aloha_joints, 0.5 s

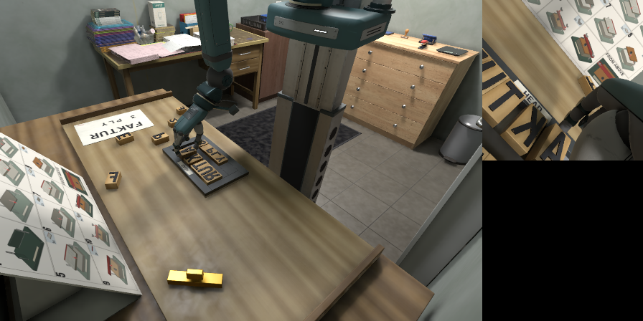R joints 12 68 119 -49 -8, 499 -80 50, 6 -9 -99, 99 -10 7, 30, tips 15 16 124, 15 76 125, 7 44 64. Torso joints 892. Camera 894 470 534, -60 -51 -62, -67 74 4
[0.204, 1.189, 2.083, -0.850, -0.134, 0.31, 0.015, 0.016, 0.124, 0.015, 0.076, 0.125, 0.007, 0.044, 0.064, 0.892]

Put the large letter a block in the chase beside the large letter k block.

[0.180, 1.181, 2.048, -0.742, -0.103, 0.16, 0.014, 0.021, 0.123, 0.016, 0.068, 0.124, 0.007, 0.045, 0.064, 0.892]
